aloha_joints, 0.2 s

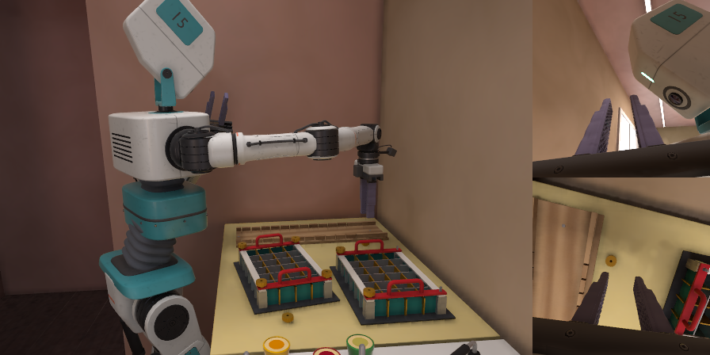R joints 92 29 -94 50 -87 88 48, 619 -290 947, 0 0 -100, -47 -88 0, 40. L joints 14 11 -31 139 -49 32 -52, 233 -27 1330, -14 -65 74, -92 36 14, 30. Torso joints 382. Base. Camera -396 -1131 1347, 57 79 -21, 81 -59 -3
[0.240, 0.193, -0.547, 2.427, -0.854, 0.563, -0.900, 0.24, 1.602, 0.512, -1.647, 0.871, -1.516, 1.541, 0.843, 0.32, 0.382, 0.000, 0.000, 0.000]

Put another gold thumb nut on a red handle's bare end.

[0.239, 0.194, -0.545, 2.427, -0.852, 0.565, -0.900, 0.24, 1.603, 0.483, -1.644, 0.831, -1.515, 1.546, 0.771, 0.32, 0.382, 0.000, 0.000, 0.000]
